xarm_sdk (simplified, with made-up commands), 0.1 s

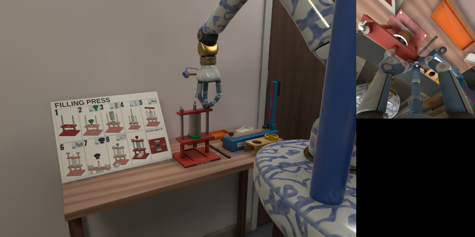R 499 173 932, -1 -1 -100, 40 -92 1, 9, tips 0 -13 146, 17 4 147, -5 4 141. Base. Camera -376 473 1137, 94 -20 -27, -21 -98 -3
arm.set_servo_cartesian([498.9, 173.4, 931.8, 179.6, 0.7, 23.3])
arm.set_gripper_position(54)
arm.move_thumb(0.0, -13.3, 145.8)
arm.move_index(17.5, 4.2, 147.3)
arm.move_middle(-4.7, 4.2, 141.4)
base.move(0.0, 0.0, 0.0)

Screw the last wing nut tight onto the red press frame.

arm.set_servo_cartesian([506.6, 177.9, 931.7, 179.9, 0.3, 9.3])
arm.set_gripper_position(0)
arm.move_thumb(0.0, 0.5, 138.5)
arm.move_index(-8.9, -5.4, 132.6)
arm.move_middle(4.2, -2.2, 135.2)
base.move(-0.1, 0.1, 0.0)
